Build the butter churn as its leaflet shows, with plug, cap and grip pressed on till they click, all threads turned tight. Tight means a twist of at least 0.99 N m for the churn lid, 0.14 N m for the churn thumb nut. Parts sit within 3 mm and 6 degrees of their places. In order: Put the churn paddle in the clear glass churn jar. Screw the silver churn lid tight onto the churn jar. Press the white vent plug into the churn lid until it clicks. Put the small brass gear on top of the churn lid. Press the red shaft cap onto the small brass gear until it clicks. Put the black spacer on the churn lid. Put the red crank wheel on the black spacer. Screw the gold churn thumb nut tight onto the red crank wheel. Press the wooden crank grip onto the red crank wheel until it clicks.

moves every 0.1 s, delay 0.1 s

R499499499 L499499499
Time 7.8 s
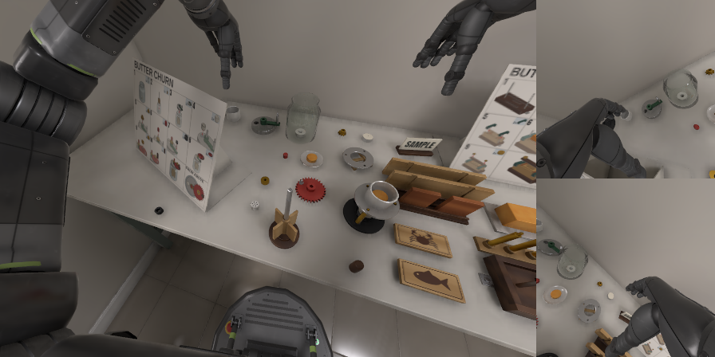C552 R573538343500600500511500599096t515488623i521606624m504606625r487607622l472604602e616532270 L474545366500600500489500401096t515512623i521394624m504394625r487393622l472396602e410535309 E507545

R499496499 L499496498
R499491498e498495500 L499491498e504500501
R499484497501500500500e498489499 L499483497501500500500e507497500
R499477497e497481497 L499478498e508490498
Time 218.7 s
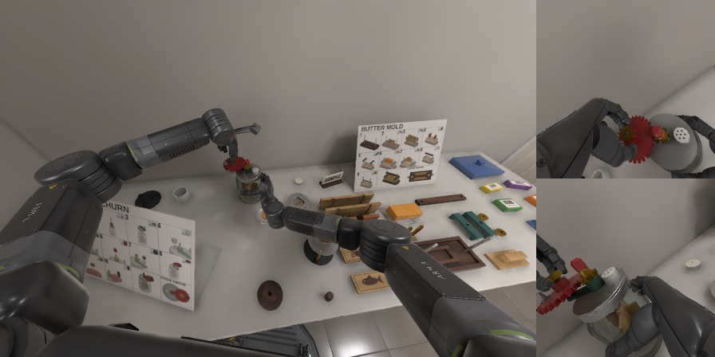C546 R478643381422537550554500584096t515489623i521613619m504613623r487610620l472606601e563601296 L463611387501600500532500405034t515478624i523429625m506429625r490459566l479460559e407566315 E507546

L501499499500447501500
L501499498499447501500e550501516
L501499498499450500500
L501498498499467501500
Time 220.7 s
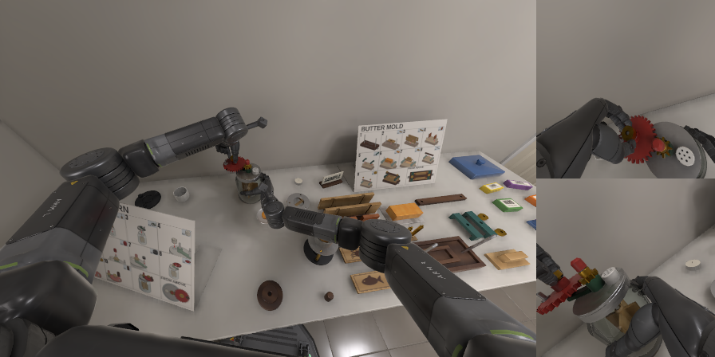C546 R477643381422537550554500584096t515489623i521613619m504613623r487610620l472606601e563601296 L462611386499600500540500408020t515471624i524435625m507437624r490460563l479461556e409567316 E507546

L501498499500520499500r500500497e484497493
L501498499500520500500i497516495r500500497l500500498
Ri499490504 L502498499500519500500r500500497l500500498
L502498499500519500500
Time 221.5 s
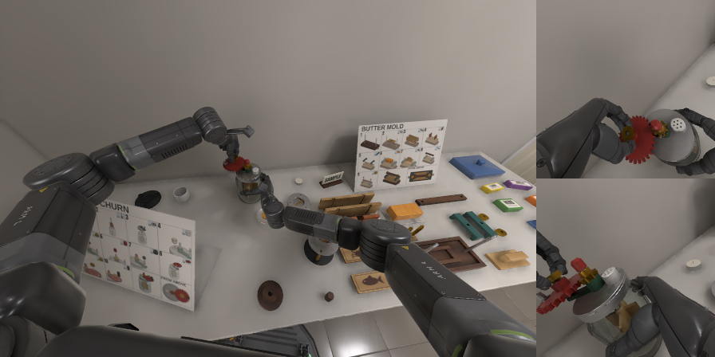C546 R478643380422537550554500584096t515489623i521614619m504613623r487610620l472606601e563601296 L462611386499600500490500400020t514471624i523436625m507436624r490460557l479460552e400566311 E507546

L501499498500520499500
L501499498500520500500r500498499l500499499e493497496
L502499498500520500500
L502498498500519500500
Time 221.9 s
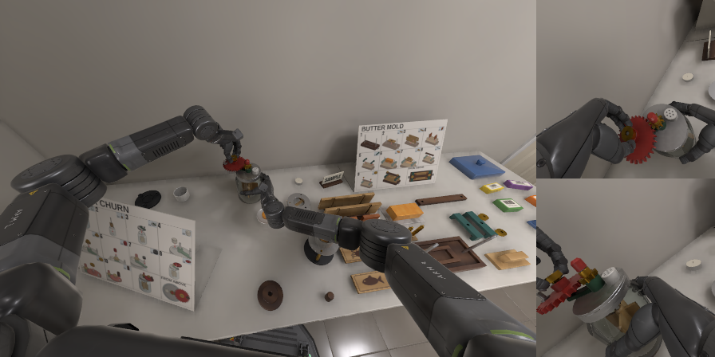C546 R478643380422537550554500584096t515489623i521614619m504613623r487610620l472606601e564601296 L462611387500600500460500408020t514471624i523436625m507436624r490458556l478459551e397565309 E507546

L502498498500520500500
L501499498500520500500
L501499498500520500500
L502499498500520500500
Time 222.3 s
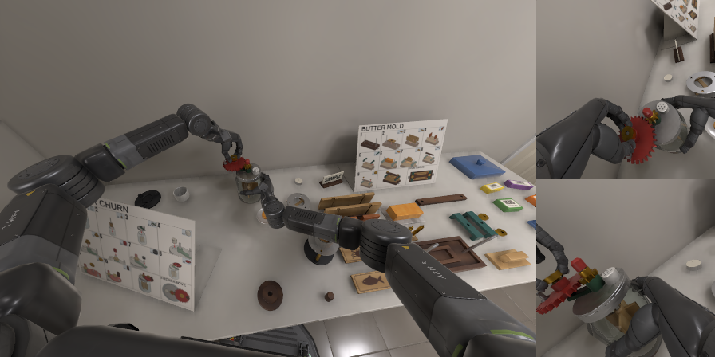C546 R478643380422537550554500584096t515489623i521614619m504613623r487610620l472606601e564601296 L462610387500600500437500422020t514471624i523436625m507436624r490458556l478458551e397566308 E507546

L502499498500520500500
L502498498500520500500
L502499497499520500500
L502499497499520501500
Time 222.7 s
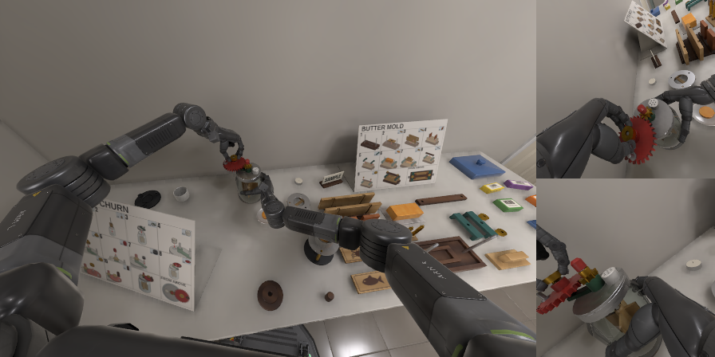C546 R478643380422537550554499584096t515489623i521614619m504613623r487610620l472606601e564600296 L463610387501600500419501442020t515471624i523436625m507437624r490458556l478458551e399567310 E507546

L501499497500520501500
L501499497500520500500
L501499497500520500500
L502499497499521500500
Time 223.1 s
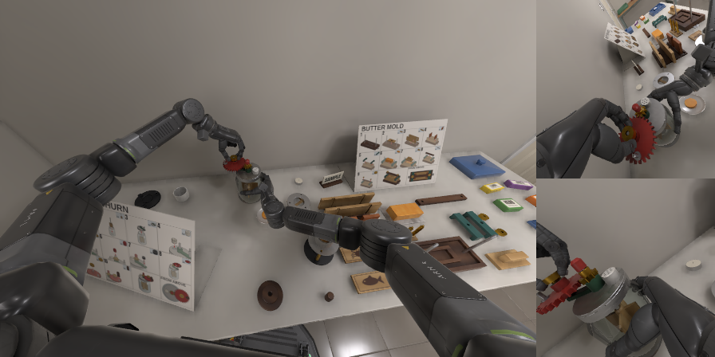C546 R478643380422537550554499584096t515489623i521614619m504613623r488610620l472606601e564601296 L462610387501600501406501466019t517471624i523435625m506437624r490458556l478458551e403568312 E507546

L502499497499517501500e516496508
hold
L501499496500503501500t499470488m499511495
hold
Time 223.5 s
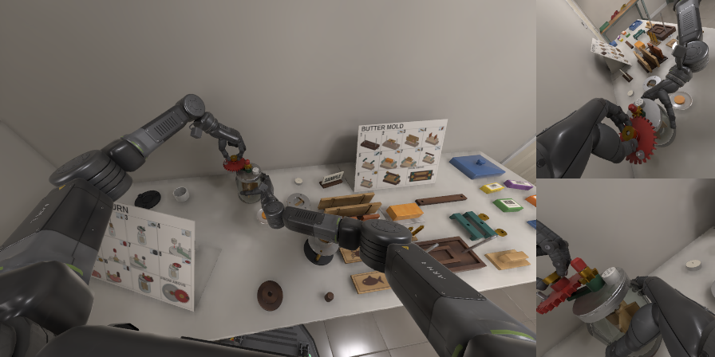C546 R478643380422537550554499584096t515489623i521614619m505613623r488610620l472606601e563601296 L463610387501600501402501480019t519471624i523435625m506438624r490458556l478458551e407567314 E507546

hold
L501498499500500500500t497471488m500510496
hold
hold
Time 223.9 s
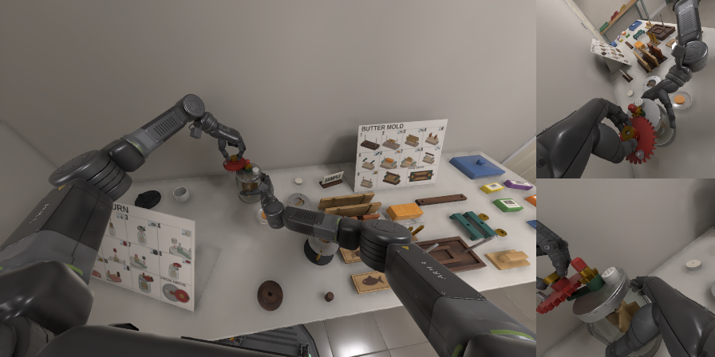C546 R478643380422537550554499584096t515489623i521614619m504613623r488610620l472606601e563601296 L463610387501600501402501480019t518471624i523435626m505438624r490458556l478458551e407568314 E507546

hold
L501498498500500500500
Lt496472488
hold
hold
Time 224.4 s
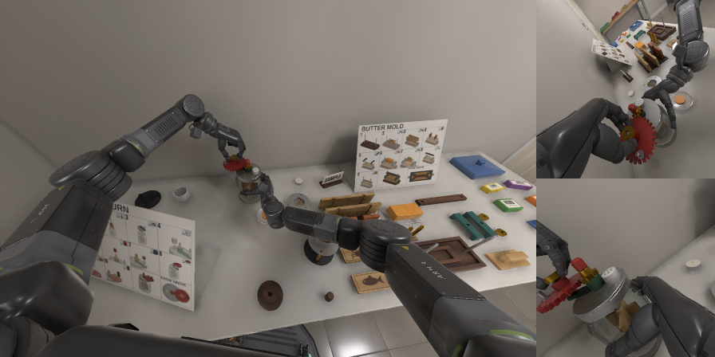C546 R478643380422537550554499584096t515489623i521614619m504613623r487610620l472606601e563601296 L462610387501600501402502479019t518471624i523435626m505438624r490458556l478458551e407568314 E507546

Lt497473490i499516495
L502498497499501501500t498487496i500508498m500505498
Lt501500500i499500500m500500501
L502499497499501501500t500501500i499499500m500499500
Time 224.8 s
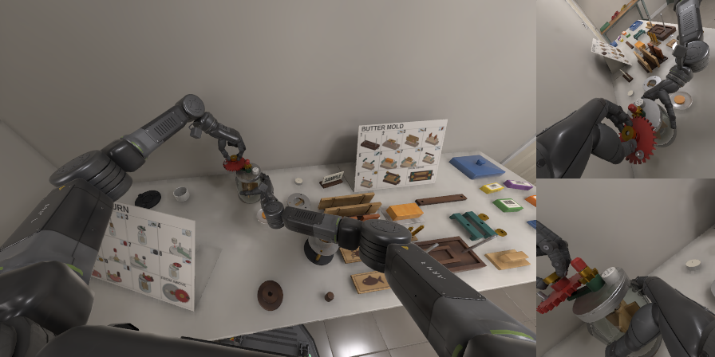C546 R477643380422537550554499584096t515489623i521614619m504613623r487610620l472606601e563601296 L463610387501600500402501480021t517472624i524435626m505437625r490458556l478458551e407568315 E507546

L501499497499498501500t500501500i499498500m500498500
L501499498500481501500t500500499i500497500m500498499
L500499499500464501500t500501500i500496500m500497500
L500499498500455500500t499504500i500495500m501494500r500502503l500501501
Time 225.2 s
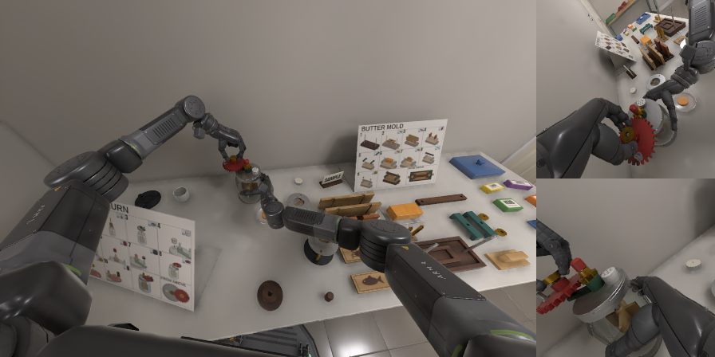C546 R477643380422537550554499584096t515489623i521614619m504613623r487610620l472606601e563601296 L462611387499600499409499458026t517475624i523432626m505435624r490458556l478458551e402568312 E507546

L501499498500454500500r500502506l500502505
L502499499500453500500t499502500r500502506l500501504e488498492
L502498499500453500500t499500500m501498501r500500503l500500504
L501499499500452500500r500500502l501501504
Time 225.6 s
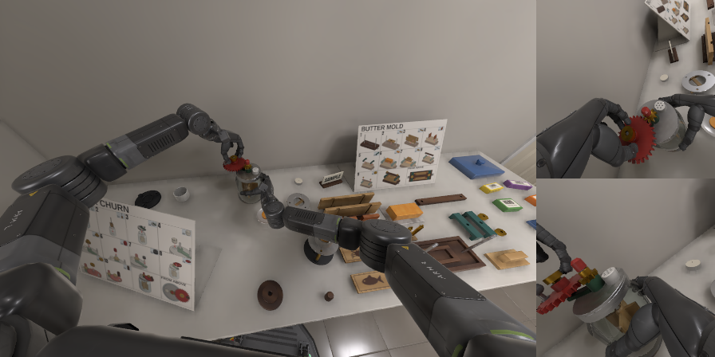C546 R478643381422537550554499584096t515489623i521614619m504613623r487610620l472606601e563601296 L463611387500600499445499416034t516478624i523429626m506430625r490460562l478460555e397567309 E507546

Rt499531503i500490504r501495502 L501498500501451500500t499500500r500500502l501501504
L501498500501463500500
L501498500501482500500r500500502
Ri500490503r500494502 Lr500500502l500500501
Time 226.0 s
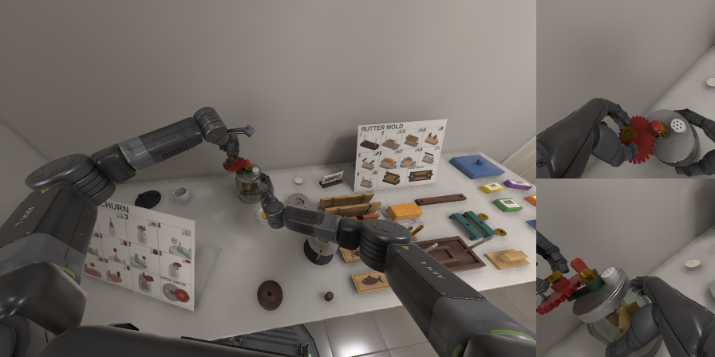C546 R477643381422537550554500584096t515489623i521614619m504613623r488610620l472606601e563601296 L462611387501600500499500400034t515478624i523428626m507429626r490460564l479461559e400567311 E507546

L500499499
Li501500500
Lt500496500i501505500m500505500
Lt500495500i500506500m500506500
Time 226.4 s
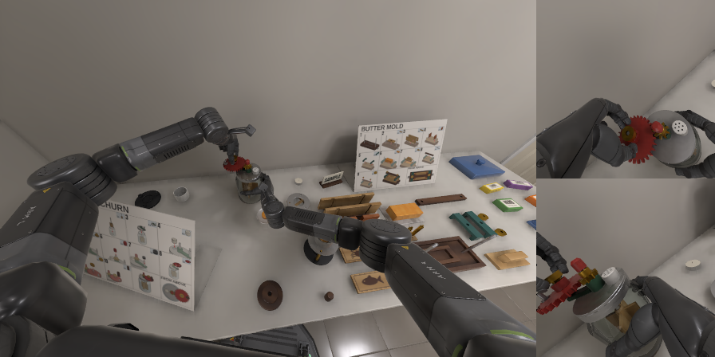C546 R478643381422538550554500584096t515489623i521614619m504613623r487610620l472606601e563601296 L462611387500600500499500400034t515478624i524429626m507429626r490460566l479461560e401567311 E507546

L500499500i500506500m500506500
Lt500496500i500506500m500506500
L500499499500502500500t500501500i500506500m500506500
L500499499500509500500i500501500m500506500
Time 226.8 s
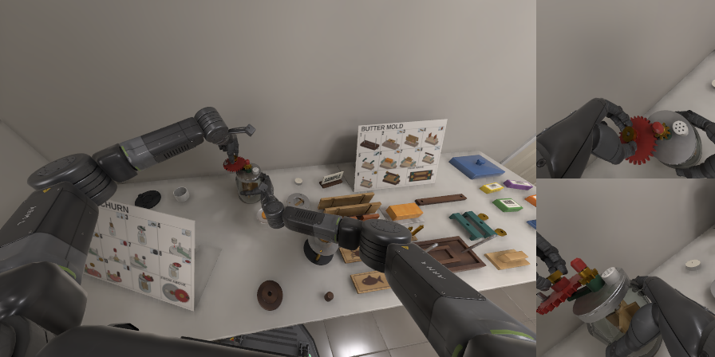C546 R477643381422538550554500584096t515489623i521614619m504613623r487610620l472606601e563601296 L462611387500600500499500400023t515474625i524435626m507436626r490460566l479461560e401567311 E507546

L500499498500516500500t500491498i499505498m500504498l500500499
L501499498500519500500t501478494i498511496m499508495r500500497l501500497
L501499497500520500500t503469489i497517494m499513493
L502498498500521500500t502470488r500500497
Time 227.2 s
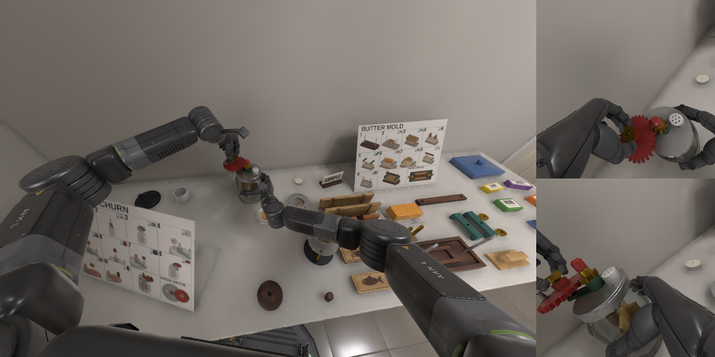C546 R478643381422538550554500584096t515489623i521614619m504613623r487610620l472606601e563601296 L462611387500600500475500403019t516471624i524435626m506439625r490460564l479461557e398567309 E507546

L502498498500521500500i497519493m500513494r500500497l501500497
L503498498500521500500
L503498498500521499500t499471489i498520493r500500497
L503499497500521499500t497471489r500500497l500500498
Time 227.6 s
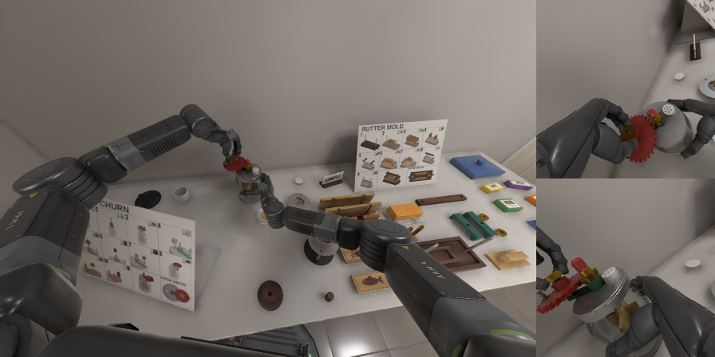C546 R478643380422538550554500584096t515489623i521614619m504613623r487610620l472606601e563601296 L462611387500600500453500412018t520471624i523435626m506440625r490460561l479461555e397567309 E507546

L503499497500520500500
L503499497500515500500
R501499499500500500500 L501499499500499500500t495471488m499510495r500499498l500499499
hold
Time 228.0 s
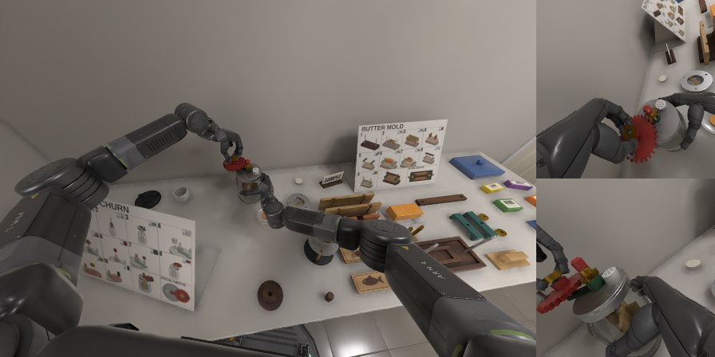C546 R478643380422537550554499584096t515489623i521614619m505613623r488610620l472606601e563601296 L462610387501600500435500424018t520471624i525435626m506441624r490460558l479461553e397568309 E507546

hold
R502498498 L502498497r499499499l500499499
hold
Rt499527503m500489502 Lt496474490i496518494m500509496
Rt499512502i500496502m500495501r500497501 Lt498488497i498508498m500504499
Rt500499500i500501500m500501500r500501500 Lt500501500i501500500m500500499r501501500l500501501
Ri500501499m500501499r500501499l500501499 Li501499500m500499500
